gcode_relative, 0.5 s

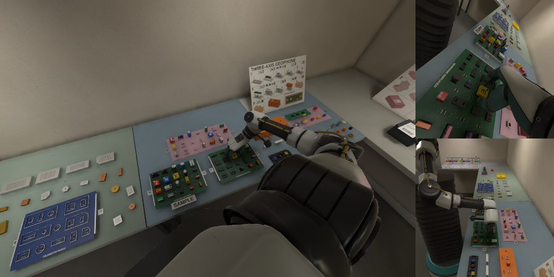R 293 -451 32, 1 3 -100, 35 93 3, 28, tips 14 25 124, 23 67 125, 6 68 125, -10 43 56, -22 42 51. Base. Head -41 52. Camera 47 -56 737, 47 -41 -79, -66 -75 0

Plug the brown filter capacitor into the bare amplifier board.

G91 G1 X43.0 Y17.6 Z68.0 A0.0 B0.0 C0.0 S28.0
M100 (index) 1.3 1.7 0.1
M100 (ring) 0.2 -1.8 4.2
M100 (little) 0.1 -1.1 5.4
